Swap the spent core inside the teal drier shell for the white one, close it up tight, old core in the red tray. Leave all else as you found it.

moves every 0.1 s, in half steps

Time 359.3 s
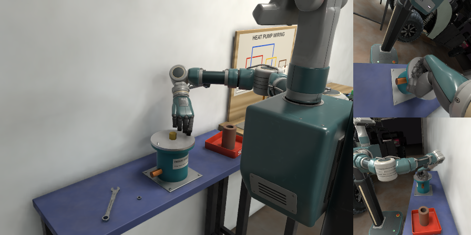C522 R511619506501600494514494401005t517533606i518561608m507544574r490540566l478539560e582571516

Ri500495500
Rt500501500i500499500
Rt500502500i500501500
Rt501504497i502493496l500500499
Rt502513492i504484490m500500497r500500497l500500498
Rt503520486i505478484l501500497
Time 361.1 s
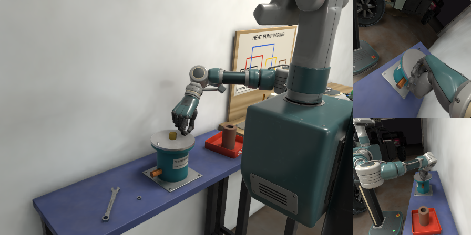C522 R511619506497600495449494414001t518535606i518559608m507544563r490541557l478541552e602571516

R500500500502544500500
R500500502500544500500
R500500502500544500500
R500500502500544500500e535488494
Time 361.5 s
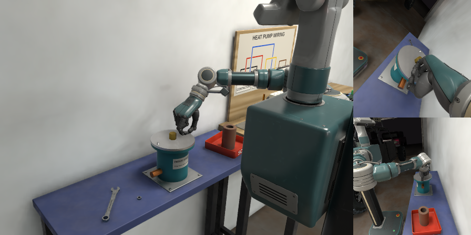C522 R511619506496600496426494433002t518535606i518558608m507545563r490542556l478542551e610570515

R500500502500544500500
R500500502500544500500
R500500502500544500500
R500500502500544500500
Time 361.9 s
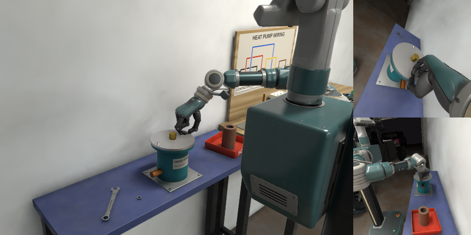C522 R511619505495600497410495458002t517535606i519558608m507545563r490542556l478542551e615568514

R500500502502544500500
R500500502502538500500
R500500502500528500500
R500500502500520500500
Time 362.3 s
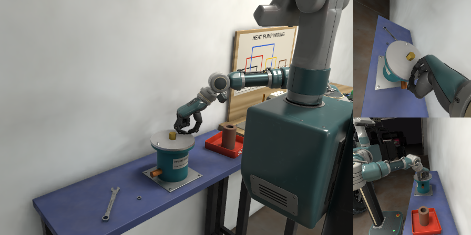C522 R511619506495600499402495481002t517535606i519558608m507545563r490542556l478542551e619566513

R500500502500518500500
R502500502500516500500
R502500502500516500500
R500500502500516500500e504494499
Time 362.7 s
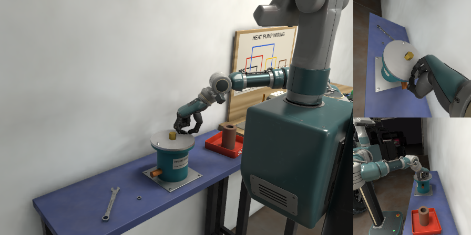C522 R511619506495600499401494491002t517535606i519558608m507545563r490542556l478542551e620566513

R500500502502516500500
R500500502502516500500
R500500498500496500500
hold
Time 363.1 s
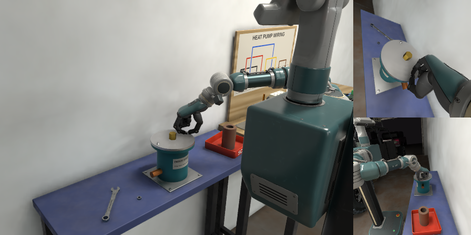C522 R511619506494600500400494498002t516535606i519558609m507545563r490542556l478542551e620565513

hold
hold
hold
R502500502500512500500
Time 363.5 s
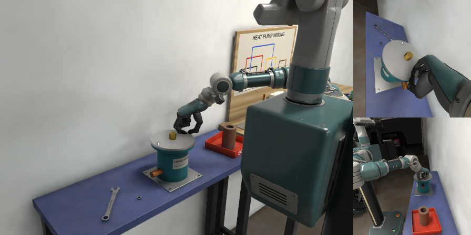C522 R511619506494600499400494495002t517535606i519558608m507545563r490542556l478542551e620565513

R503500504500526500500
R503500504502532500500
R501498504502532500500
R501498504500522500500
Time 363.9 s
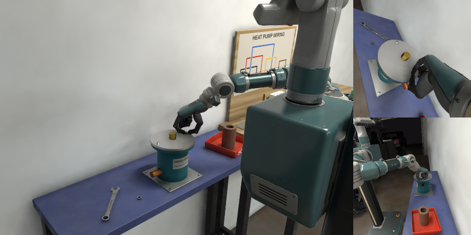C522 R511619506494600501401494514002t515535607i519558609m507545563r490542556l478542551e620565512

hold
Rt507523484r500501500
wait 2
R500500498500500500500
hold
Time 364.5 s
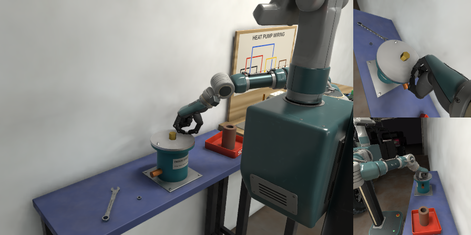C522 R511619506494600500401494515002t515535607i519558609m507545563r490543556l478542551e620565513

hold
hold
R501498496500500500500
hold
hold
